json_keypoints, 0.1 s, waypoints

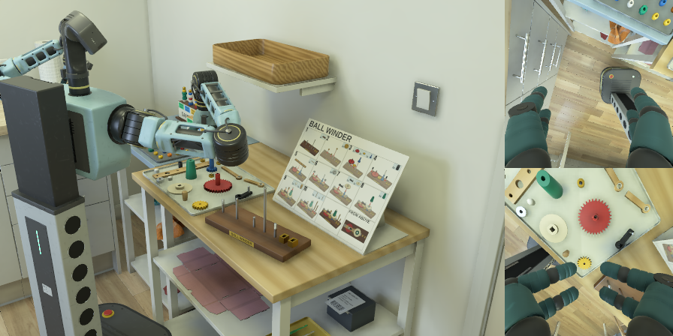R 318 -269 986, 0 0 -100, 50 -87 0, 26, tips 19 -21 109, 19 21 109, -19 21 109, -19 -21 109. L 302 370 1046, 0 0 -100, 0 -100 0, 112, tips 19 66 131, 19 -66 131, -19 -66 131, -19 66 131. Base. Camera -925 -1338 1620, 75 53 -40, 58 -81 0
{"right": {"points": [318.1, -269.7, 1105.9, 307.0, -249.4, 985.9, 330.0, -289.1, 985.9], "thumb": [18.6, -21.2, 108.7], "index": [18.6, 20.8, 109.4], "middle": [-18.6, 20.8, 109.4], "ring": [-18.6, -20.8, 109.4]}, "left": {"points": [302.0, 369.9, 1166.5, 301.9, 304.1, 1046.4, 301.9, 435.8, 1046.5], "thumb": [18.6, 66.1, 131.0], "index": [18.6, -66.1, 131.1], "middle": [-18.6, -66.1, 131.1], "ring": [-18.6, 66.1, 131.0]}, "base": [0.0, 0.0, 0.000]}

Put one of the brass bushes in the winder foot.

{"right": {"points": [334.0, -258.1, 1096.0, 323.1, -238.0, 976.0, 345.6, -277.6, 976.0], "thumb": [18.6, -21.3, 108.7], "index": [18.6, 21.1, 109.5], "middle": [-18.6, 21.1, 109.5], "ring": [-18.6, -21.1, 109.5]}, "left": {"points": [302.6, 370.4, 1166.8, 302.6, 304.6, 1046.8, 302.6, 436.3, 1046.8]}, "base": [-0.3, -0.1, 0.000]}
